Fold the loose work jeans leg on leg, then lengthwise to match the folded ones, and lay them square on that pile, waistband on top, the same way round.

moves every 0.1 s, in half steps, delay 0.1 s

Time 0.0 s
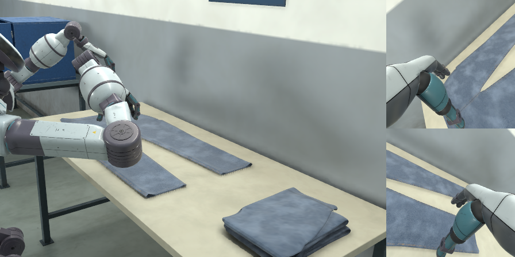C519 R421630655499600499593501537119t521487652i530630654m506630655e444619550 L374613789501600500407501464119t521513652i530370654m506370654e260628774

hold
R505498496500504500500e500488493
R510492488501510498500e499476487
R519486479499516497500e498458477
R523482472499522497500e495438471
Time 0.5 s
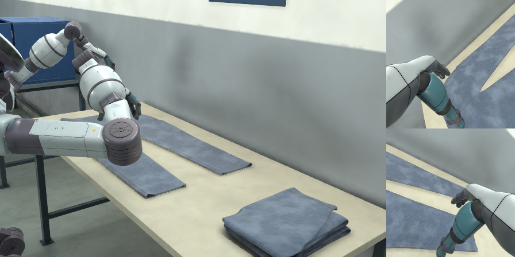C519 R423629654500600500595500532119t521487652i530630654m506630655e444617549 L374613789501600500407501464119t521513652i530370654m506370654e260628774

R529478467499526494500e493424464
R534476463499530494500e488414461
R535474461499532494500e485412457
R536472459499532494500e480414461
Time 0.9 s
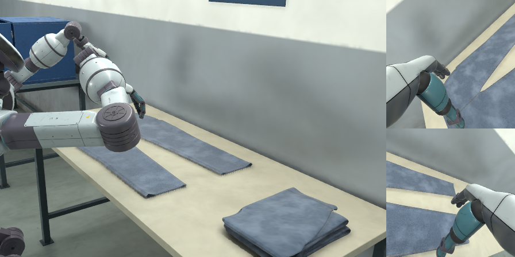C519 R429625646503600498599497513119t521487652i530630654m506630655e442603541 L374613789501600500407501464119t521513652i530370654m506370654e260628774

R535474461499532494500e478416468
R537472462499534494500e476416467
R535474461499534494500e474424474
R536474459499532494500e472428474
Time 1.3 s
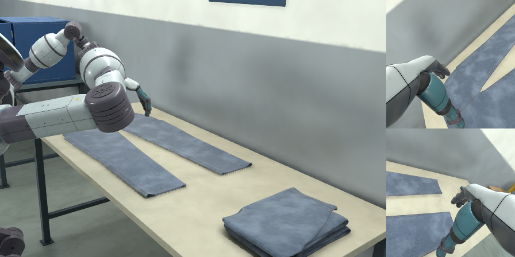C519 R437619638506600497599493489119t521487652i530630654m506630655e438585534 L374613789501600500407501464119t521513652i530370654m506370654e260628774

R536474459499532494500e469428477
R537472462499532494500e467426481
R537474462497532493500e468432486
R535474461497532493500e467434488
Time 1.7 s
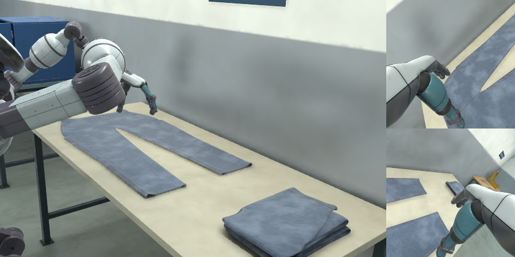C519 R445614629509599494594490466119t521487652i530630654m506630655e432570529 L374613789501600500407501464119t521513652i530370654m506370654e260628774

R536474459497534493500e465434491
R538472460499534494500e466440494
R534474463499530494500e467446495
R531478468499528494500e471452500
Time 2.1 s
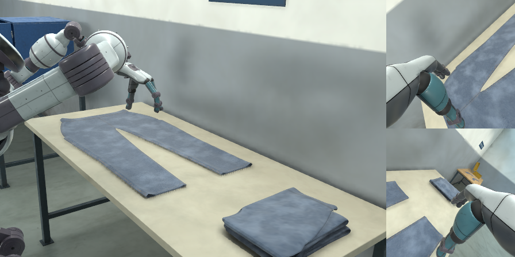C519 R453609621511599491582486445119t521487652i530630654m506630655e425557526 L374613789501600500407501464119t521513652i530370654m506370654e260628774

R525482473499524494500e476460503
R520486480498518496500e482470502
R513490487498510496500e488480504
R506496494498504499500
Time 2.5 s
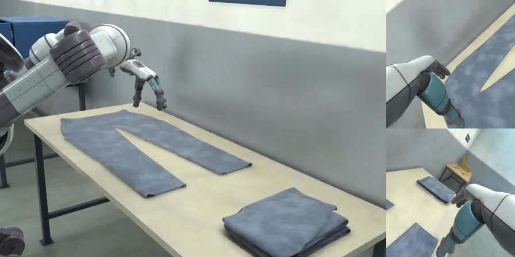C519 R458605615512599489572483433119t521487652i530630654m506630655e420549526 L374613789501600500407501464119t521513652i530370654m506370654e260628774

hold
hold
R500500500 B500500502
B500500512
